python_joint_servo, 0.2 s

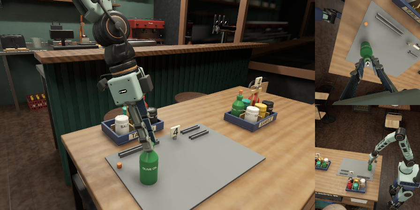R joints -18 21 -28 131 -6 16 46, 435 -106 141, 21 -22 -95, 74 67 1, 26. Torso joints 437. Base. Camera 181 -465 416, 57 73 -37, 79 -61 2
arm.servo_j([-0.315, 0.362, -0.489, 2.295, -0.102, 0.287, 0.806])
arm.gripper.move(0.026)
torso.move(0.437)
base.move(0.000, 0.000, 0.000)

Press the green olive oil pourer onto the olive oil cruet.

arm.servo_j([-0.298, 0.375, -0.473, 2.292, -0.091, 0.284, 0.794])
arm.gripper.move(0.014)
torso.move(0.436)
